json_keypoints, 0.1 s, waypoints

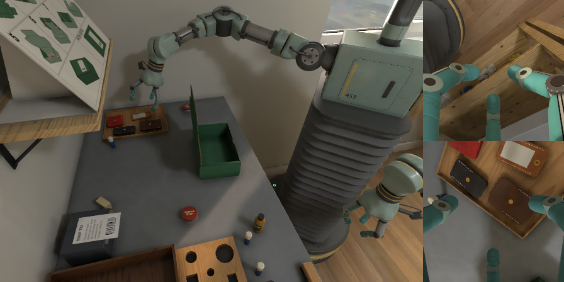R 327 -796 143, 24 -28 -93, -61 70 -37, 91, tips 0 -54 147, 47 27 146, -46 26 147. L 448 81 33, 5 -5 -100, 85 53 2, 39, tips 0 28 147, 24 -14 146, -24 -14 147. Base. Camera 977 -180 696, -67 -31 -67, -44 90 2
{"right": {"points": [298.4, -762.5, 254.1, 361.2, -835.1, 163.2, 293.5, -756.9, 122.1], "thumb": [0.0, -53.8, 146.9], "index": [46.6, 26.7, 146.5], "middle": [-46.4, 26.4, 146.7]}, "left": {"points": [441.5, 86.8, 153.0, 472.8, 96.8, 33.8, 422.7, 65.2, 32.7], "thumb": [0.0, 27.7, 146.9], "index": [24.1, -13.8, 146.3], "middle": [-23.7, -14.0, 146.7]}, "base": [0.0, 0.0, 0.000]}

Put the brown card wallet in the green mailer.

{"right": {"points": [304.1, -773.0, 195.3, 366.8, -845.4, 104.2, 299.4, -767.5, 63.3], "thumb": [0.0, -53.6, 146.9], "index": [46.9, 26.8, 146.5], "middle": [-45.8, 26.4, 147.0]}, "left": {"points": [441.4, 86.2, 152.8, 472.9, 96.8, 33.6, 422.4, 64.6, 32.5], "thumb": [0.0, 27.9, 147.0], "index": [24.4, -14.4, 146.5], "middle": [-24.2, -13.9, 146.8]}, "base": [-0.1, -0.1, 0.000]}
